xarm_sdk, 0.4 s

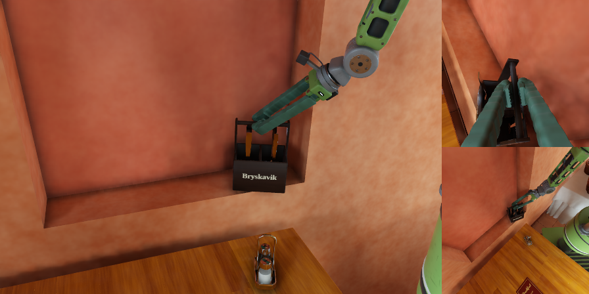R 284 620 196, 3 74 -67, 84 34 42, 11. Camera -680 247 644, 79 41 -45, 46 -89 0
arm.set_servo_cartesian([284.4, 620.4, 195.9, 148.0, -37.8, 133.2])
arm.set_gripper_position(65)

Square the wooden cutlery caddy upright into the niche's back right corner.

arm.set_servo_cartesian([283.3, 621.7, 195.3, 147.9, -37.6, 133.2])
arm.set_gripper_position(0)
